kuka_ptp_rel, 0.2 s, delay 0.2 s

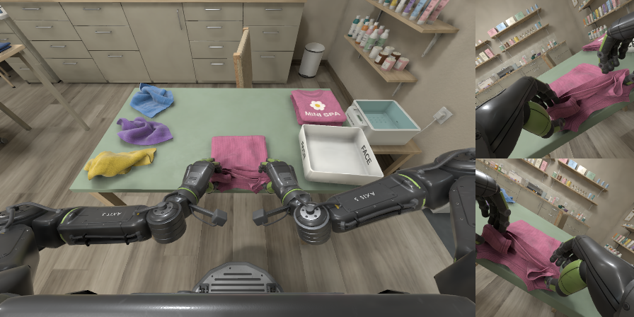R joints 74 44 -119 139 -17 -83 114, 396 -81 42, 46 24 -86, 87 8 49, 28, tips 15 25 124, 21 68 125, 4 69 125, -12 69 122, -28 71 110. L joints 43 46 -85 139 -18 -75 89, 396 65 43, 45 -25 -86, -87 11 -49, 29, tips 15 -25 124, 21 -69 125, 4 -69 125, -13 -70 122, -28 -72 109. Torso joints 360. Base. Head 0 52. Camera 97 0 521, 62 0 -79, 0 -100 0

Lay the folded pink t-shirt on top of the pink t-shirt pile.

R: PTP_REL {A1 1.85, A2 0.30, A3 1.22, A4 -0.07, A5 5.65, A6 2.07, A7 -1.49}
R: GRIP(43.7)
R: SET_thumb({thumb_x 0.0, thumb_y -3.2, thumb_z 0.0})
R: SET_index({index_x 0.0, index_y 3.4, index_z 0.0})
R: SET_middle({middle_x 0.0, middle_y 3.5, middle_z 0.0})
R: SET_ring({ring_x 0.0, ring_y 3.4, ring_z 0.0})
R: SET_little({little_x 0.0, little_y 3.2, little_z 0.0})
L: PTP_REL {A1 1.88, A2 -0.20, A3 0.97, A4 -0.16, A5 5.74, A6 -0.31, A7 -1.73}
L: GRIP(44.6)
L: SET_thumb({thumb_x -0.1, thumb_y 3.3, thumb_z 0.0})
L: SET_index({index_x 0.0, index_y -3.2, index_z 0.0})
L: SET_middle({middle_x 0.0, middle_y -3.6, middle_z 0.0})
L: SET_ring({ring_x 0.0, ring_y -3.2, ring_z 0.0})
L: SET_little({little_x 0.1, little_y -2.7, little_z 0.0})
